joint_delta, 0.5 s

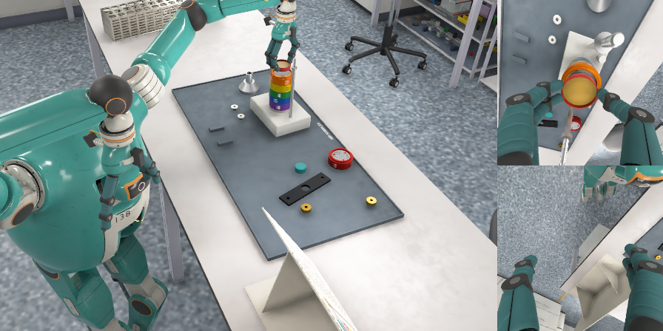R joints -12 146 62 97 -36 100 141, 319 -191 367, 0 0 -100, 1 100 0, 126, tips 0 -75 146, 12 74 147, -12 74 147. L joints 123 120 -99 81 -80 108 53, 281 647 227, 0 -1 -100, 37 93 -1, 48, tips 0 33 146, 12 -32 146, -12 -32 147. Torso joints 472. Base. Camera 858 -775 1108, -33 68 -65, 89 45 1

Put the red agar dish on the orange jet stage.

L493505494511498483501486t500494498i500506499m500506499 B500500500
